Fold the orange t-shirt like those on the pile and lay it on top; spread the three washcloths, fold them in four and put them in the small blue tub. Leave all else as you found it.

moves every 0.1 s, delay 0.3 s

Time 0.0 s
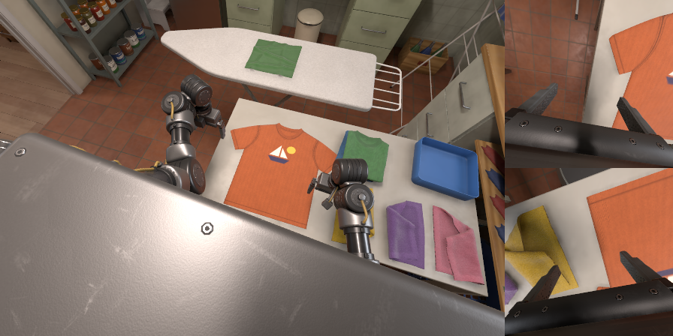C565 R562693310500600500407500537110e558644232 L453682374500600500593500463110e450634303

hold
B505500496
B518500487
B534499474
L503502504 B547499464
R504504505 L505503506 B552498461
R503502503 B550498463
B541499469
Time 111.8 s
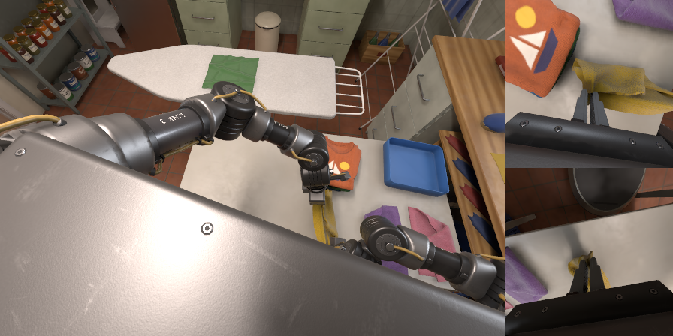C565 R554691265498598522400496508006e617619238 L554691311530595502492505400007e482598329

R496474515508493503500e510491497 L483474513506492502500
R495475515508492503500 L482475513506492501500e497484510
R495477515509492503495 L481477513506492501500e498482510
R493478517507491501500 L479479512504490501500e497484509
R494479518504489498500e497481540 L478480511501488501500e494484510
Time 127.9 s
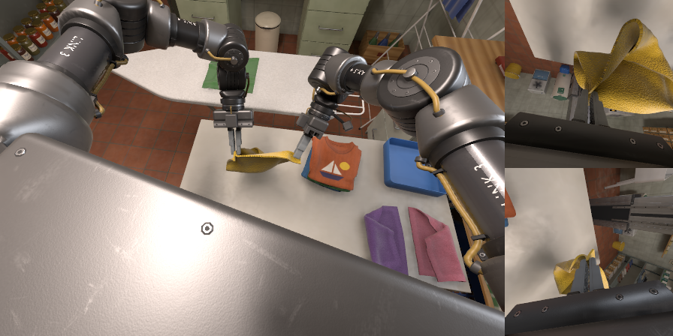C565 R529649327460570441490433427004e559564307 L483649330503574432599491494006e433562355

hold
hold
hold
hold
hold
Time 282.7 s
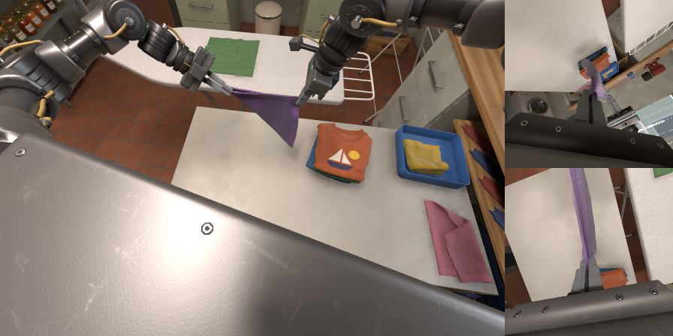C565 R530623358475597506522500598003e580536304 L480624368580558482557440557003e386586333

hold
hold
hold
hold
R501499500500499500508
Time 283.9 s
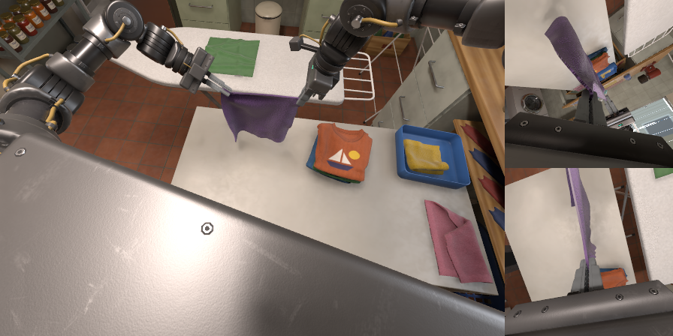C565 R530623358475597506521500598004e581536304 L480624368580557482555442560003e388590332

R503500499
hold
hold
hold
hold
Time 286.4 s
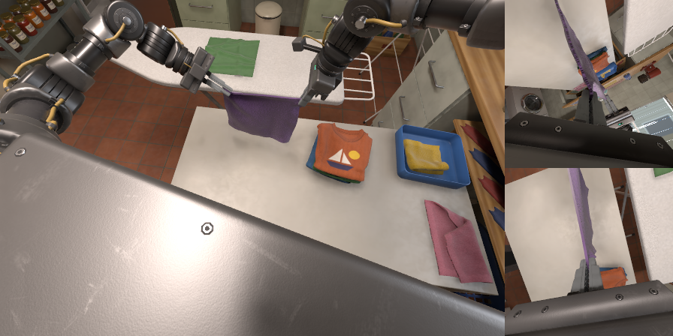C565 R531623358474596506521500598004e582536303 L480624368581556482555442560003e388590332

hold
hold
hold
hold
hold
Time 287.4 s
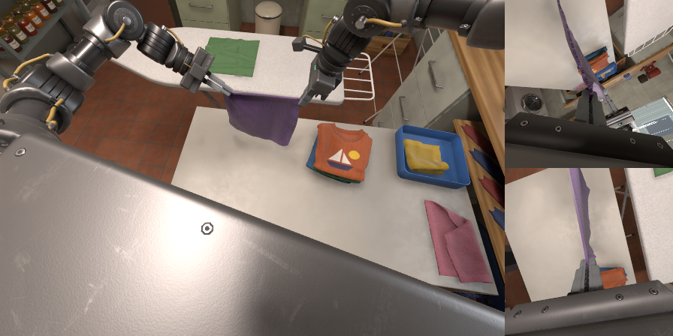C565 R531623358474596506521500598004e582536303 L480624368581556482555442560003e388590332

hold
hold
hold
hold
hold
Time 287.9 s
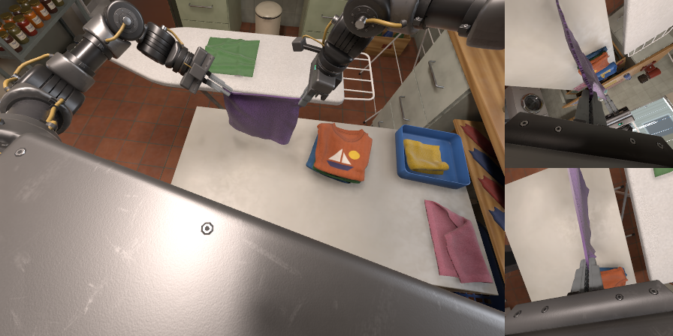C565 R531623358474596506521500598004e582536303 L480624368581556482555442560003e388590332

hold
hold
hold
hold
R500507497499500500490 L499507499504503501500
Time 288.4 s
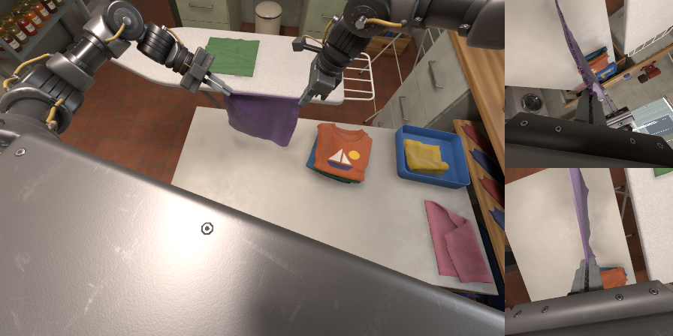C565 R531623358474596506521500598004e582536303 L480624368581556482555442560003e388590332

R499515495 L498515496508505502500
R498521493 L498521493511507502500
R498522492501500499500 L497523491511507502500
R497525488502500499500 L497525488511507502500
R497528484503500499500 L496528485510508503500
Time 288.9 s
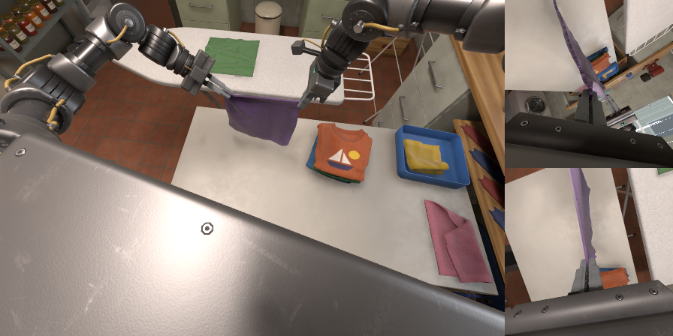C565 R531626357474596505521500598003e582538304 L480627368579558482557439555003e388591332

R496531479504500498500 L495531480510508503500
R496533477504500498500 L495532477510508502500
R495534474504500498500 L494534474511508502500
R494533473504500499500 L494533474511508502500
R494533472504500498500 L494534472510508502500
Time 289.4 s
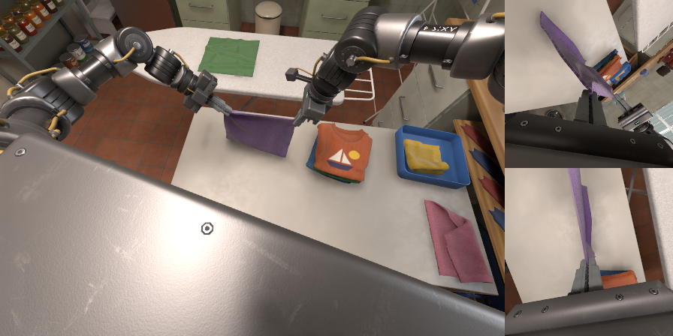C565 R529640350476597509521496598003e585546303 L478640361575564483565433535003e385595327

R495533471504500498500 L494533471509509502500
R494534469504500498500 L493534469509509502500
R494533468503501498500 L493532469509509502500
R493531469503501497500 L493531469510508503500
R493530469504500497500 L493530469510508503500
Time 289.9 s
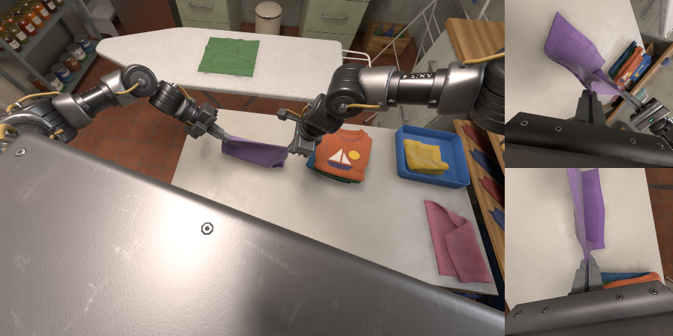C565 R526657337479597516521489597003e588558302 L475658347570569484571431513003e380600319

R493528471504500497500 L493529470508508502500
R494528471504500498500 L493527472506507502500
R495526474504500498500 L494525474506506502500
R495525474504500498500e490521497 L495524475506506502500
R496520477504501497500e488520497 L495520476506506502500
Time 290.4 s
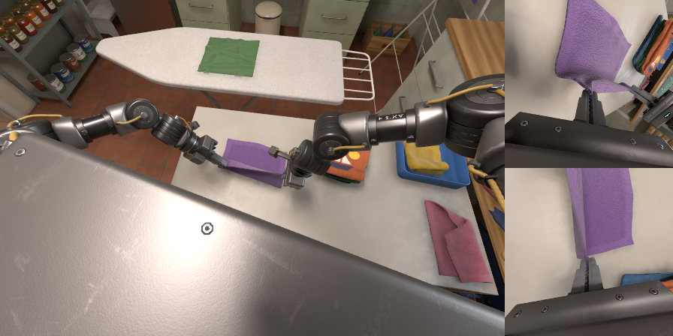C565 R523673321484596522521482596003e586572301 L472674331565574485574433491003e376605310

R496516479503501497500e493523494 L495515479506506502500
R496512484502500498500e499522492 L496509484504504502500
R498508487e502518492 L497505487
R500504493 L499502493
hold
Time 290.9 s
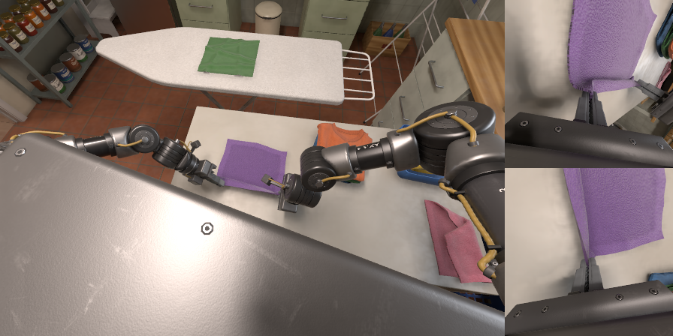C565 R520685308488595528521475594003e581584299 L469685319561578486574437476003e374608303

L500500500
hold
R500500500
hold
hold
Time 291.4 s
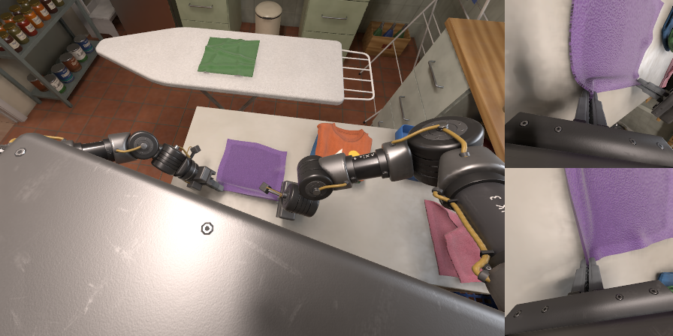C565 R519687305489595529521474594003e581588296 L468686316560579486574438474003e373609302

R501500500 L501500500
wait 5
R500500498500500500510 L499500499500500500510
R500500497500500500519 L498499499500500500519
R500500496 L497498499
R500499494500500500519 L495497499500500500511
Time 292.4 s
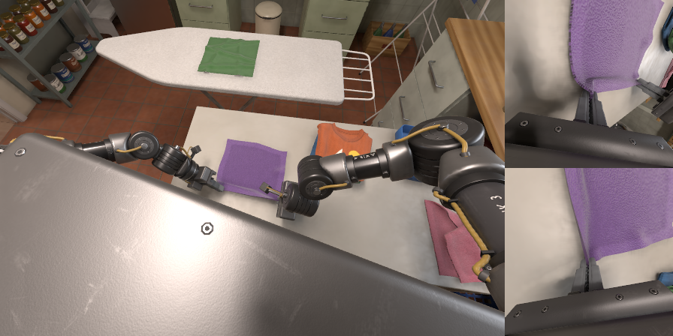C565 R519687305489595529521474594003e582588296 L468686316560579486575438475003e374609302

R502497491 L490495499
R503495489 L484493500
R503493489 L482490500
R504490491500500500506 L482488502501501501506
R503486496498500500500 L487486504504505503500
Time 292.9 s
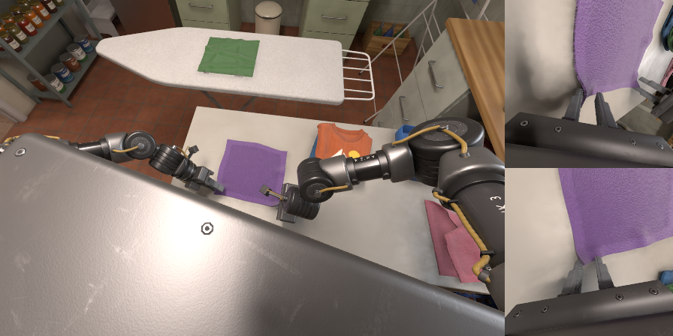C565 R520687302489595529521474594024e582589296 L466685315560579486575438475024e371607301

R502482503497500500503 L493484506507509506503
R501479510496501500500 L497483508508511508500
R502477513496501500503 L499482511509512508503
R502480515496500500500 L500485512509512508500
R502486515496500500500 L501489512509513508500
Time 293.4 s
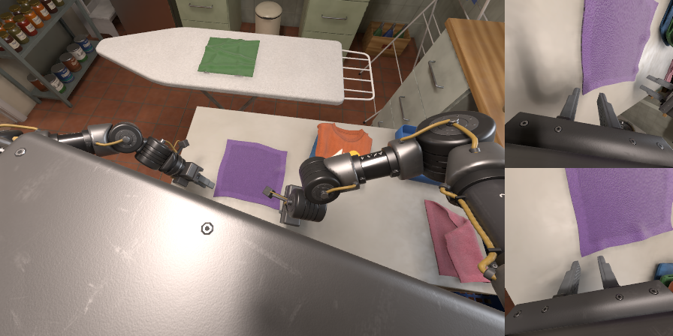C565 R521680299488596527521476595033e583585298 L458679317556582487575443467033e367599303

R502493514496500500500 L502494511508514506500
R501497513496500500500 L503498511507516504500
R501499513497500500500 L503500510506517503500
R500500512497500500503 L503500510506518502503
R500500512497500500500 L503500510506517502500
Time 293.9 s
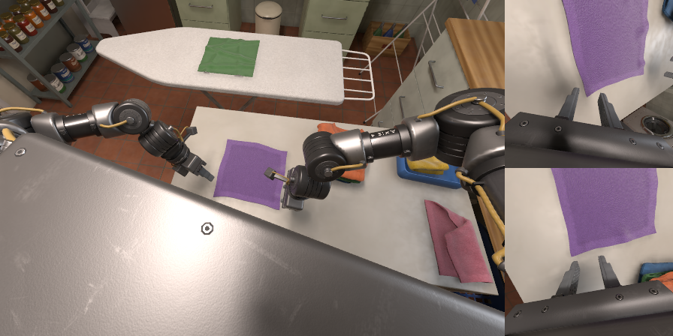C565 R522672306489597520521483596036e585576300 L458672322542590490571460442036e372598312

R500500513498500500504 L504500510507517502504
R499500513498500500500 L504500510507517503500
R499501513497500500500 L504501510506518503500e515497517
R499501513497500500500 L505501510506518503500e514493519
R499501513497500500500 L505501510506517503500e514491519
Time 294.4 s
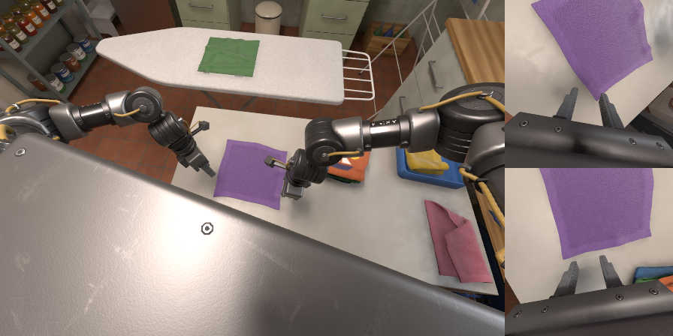C565 R522672313489598515521488597040e584574301 L460672328535593488551471419040e378600318

R498501513 L506501510507517503500e514491518
R498501513498500499503 L506501510507517502503e514491517
R498501513497500499500 L507501511506518502500e515494515
R497501513497500500500 L507502510506517502500e516495514
R497502514497500500500 L508502510506517503500e517493515
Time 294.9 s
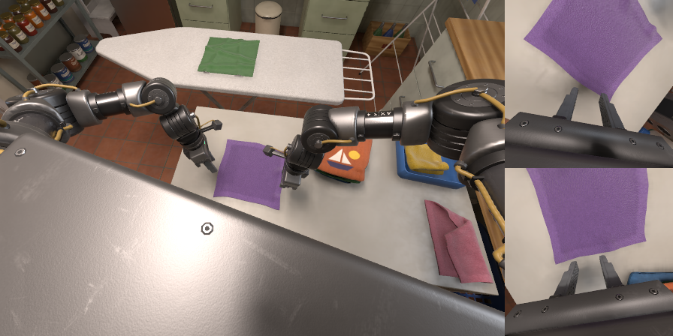C565 R522672320489599510521493597040e581573302 L462673333527596489524483404040e386597326

R497503514 L509503510507517503500e518492515
R497503514498500500500 L510502510507518503500e518495513
R497503512497500500500 L509503509506516502500
R498502508 L506502506504510501500
hold
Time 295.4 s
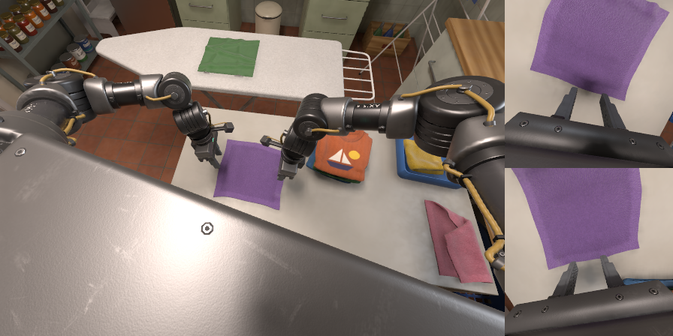C565 R520674327489599505521498598043e576573303 L466674338520598493493494400043e394593334

hold
L500499500500500500500
hold
R500500500
R500507499 L501507499
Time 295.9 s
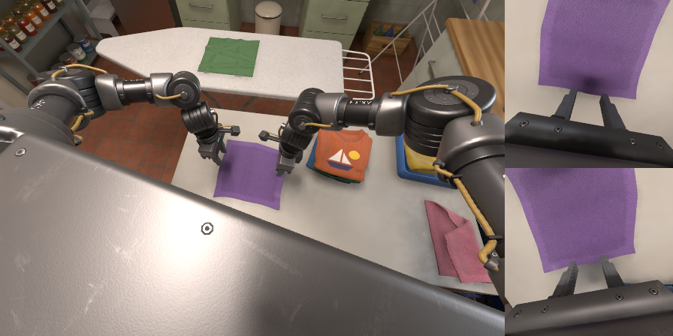C565 R519674330489599502521500598043e572573304 L469675341517598496478500402043e399593336

R500520496 L502520498
R501530493 L503530496
R501533493 L504533496
R501526495 L504525497
R501513497 L502513499
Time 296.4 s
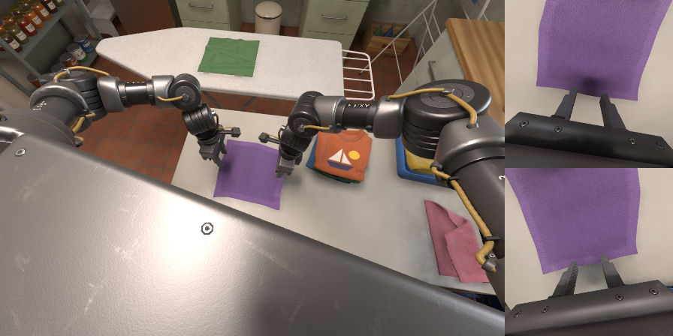C565 R520678330490599502521500598043e572576303 L469678341517598496478500402043e399595336

hold
hold
R500500500
hold
R500502500 L500501500
